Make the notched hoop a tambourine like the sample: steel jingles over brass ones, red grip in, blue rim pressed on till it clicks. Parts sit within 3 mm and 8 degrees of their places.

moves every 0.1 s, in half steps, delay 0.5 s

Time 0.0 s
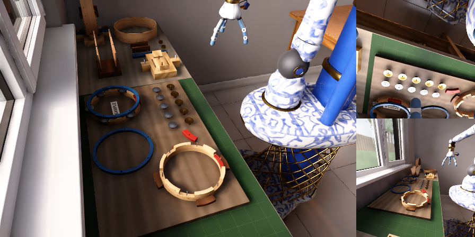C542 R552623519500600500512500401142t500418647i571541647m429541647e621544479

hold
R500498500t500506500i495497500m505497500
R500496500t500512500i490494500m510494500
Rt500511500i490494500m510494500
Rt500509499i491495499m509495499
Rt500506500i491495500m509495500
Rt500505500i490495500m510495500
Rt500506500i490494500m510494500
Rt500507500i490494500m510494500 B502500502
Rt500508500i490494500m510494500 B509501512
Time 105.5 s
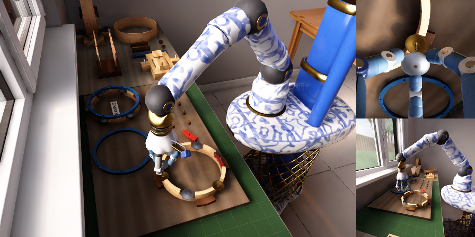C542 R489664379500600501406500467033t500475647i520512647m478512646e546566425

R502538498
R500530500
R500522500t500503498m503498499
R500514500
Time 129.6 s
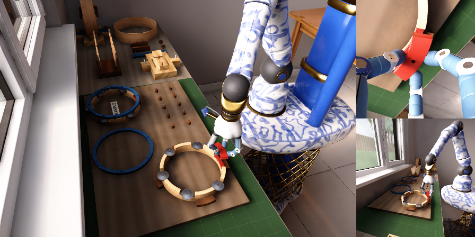C542 R540666397500600500594500533025t500478647i517510646m483510646e564548451

R506500505
hold
hold
hold
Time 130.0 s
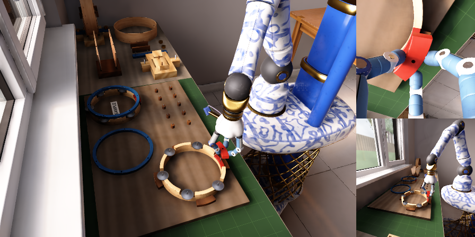C542 R541666398499600499596501529025t500478647i517510646m483510646e566547451

hold
hold
hold
hold
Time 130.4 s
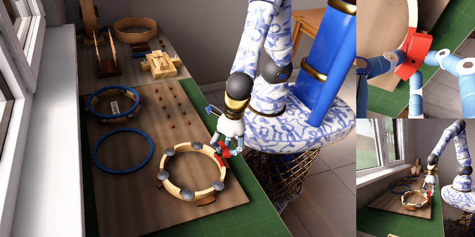C542 R542666398499600499596501529025t500478647i517510646m483510646e567547452

hold
R491506491498500500500
R486514482
R489518487
R496516496
R500512500
R500512500500500502500
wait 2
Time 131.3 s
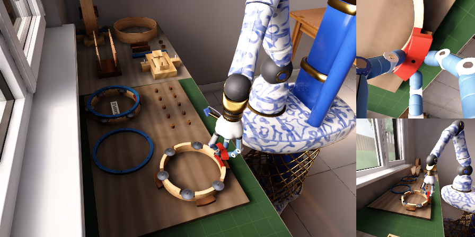C542 R540668397500600498596501529025t500478647i517510646m483510646e564548451

hold
hold
hold
hold
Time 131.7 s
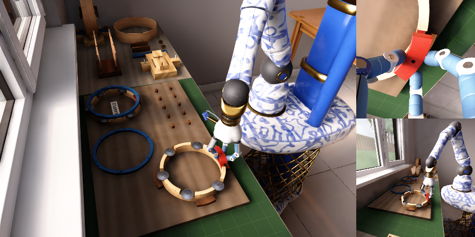C542 R540671396499600498596501529025t500478647i517510646m483510646e561549449

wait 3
R502502500
hold
R502504500
hold
R500504498
R500504498
R500506500
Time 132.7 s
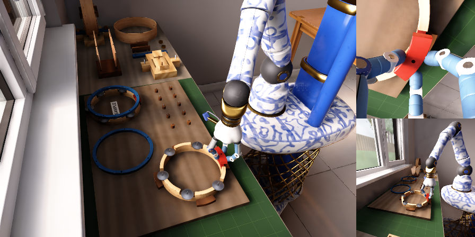C542 R540671396499600498596502529025t500478647i517510646m483510646e561549449

R500510500
R500516500
R500520500
R500516500
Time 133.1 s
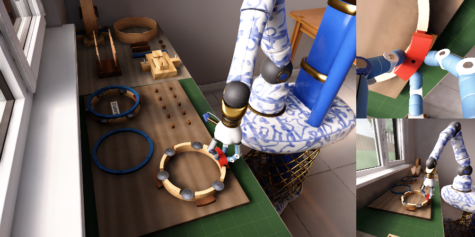C542 R540672396499600498596502529025t500478647i517510646m483510646e561549448

R500512500
hold
hold
hold
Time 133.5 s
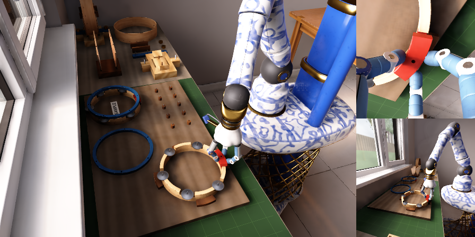C542 R540675396499600498596502529025t500478647i517510646m483510646e559550447

Rt500504499i500498500m501497499
R500498500t500501500i500499500m500499500
R500496500t500499500i501500500m499500500
R500492500t500499500i501501500m499501500
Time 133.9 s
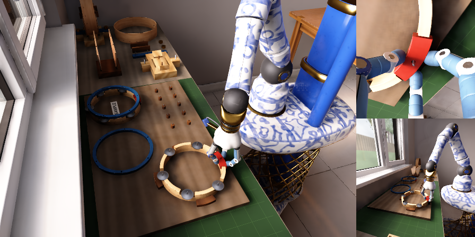C542 R540677396499600498596502529025t500478647i516510646m483511646e557551446

R500476502t500498500i502501500m498501500
R494460501500502500500t500498500i503501500m497501500
R471454505500514500500t500495499i506503500m494503500
R445460508500528498500t500490499i511506500m489506500
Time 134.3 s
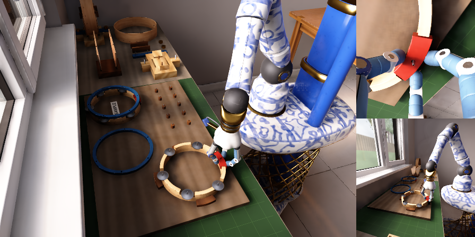C542 R540677396499600498596502529026t500477647i517511646m483511646e557551446

R426476512500544498500t500486500i514508501m486508501
R420492514500556500500t500483500i516509500m484509500
R418500513500562500500t500483500i517509500m483509500
R418500515500564500500t500482500i517509500m483509500
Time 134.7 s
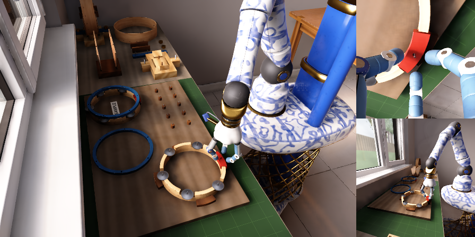C542 R539671396498600498596502527031t500474647i519512646m481512646e561549448

R416500515502562500500t500482500i517509500m483509500
R416500513502562500500t500482500i516509500m484509500
R416500513500562500500t500483500i516509500m484509500
R418500513500562502500t500484500i516509500m484509499
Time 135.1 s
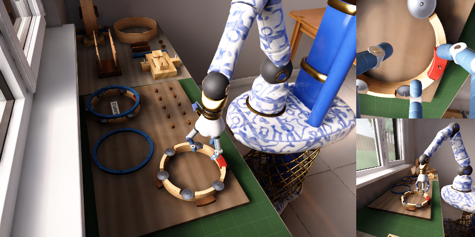C542 R523667399499600498600501492067t500457647i535521646m465521647e559550451

R418500515500564502500t500487500i513508500m487508499
R416500513500564500500t500492500
R418498513500562500500m497502500
R418500513500562500500
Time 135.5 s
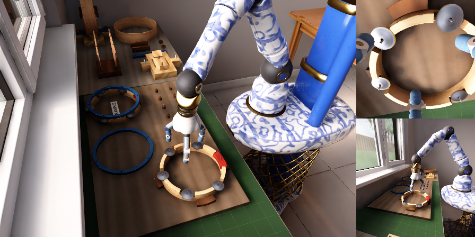C542 R505667402499600500585500448113t500434647i555532647m444532647e551554450

R418500515500562502500
R416500513500562502500
R418498513500562500500
R418502513500562500500
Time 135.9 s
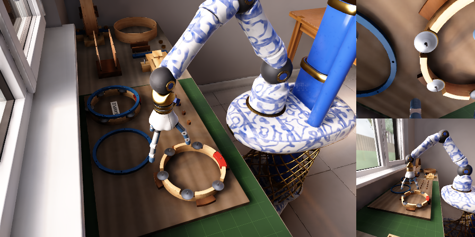C542 R487667405500600500551500414142t500418647i571541647m429541646e542559448

R420510514500562502500
R428520512500558502500
R453534509500538502500
R477544504500516502500
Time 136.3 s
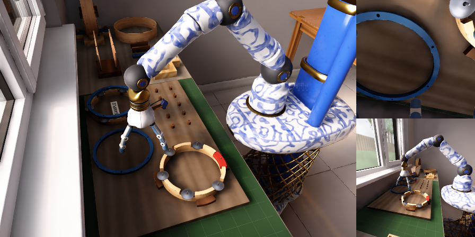C542 R469667408500600500507500400142t500417647i571541647m429541647e534567444

R492530501500504502500
hold
hold
hold
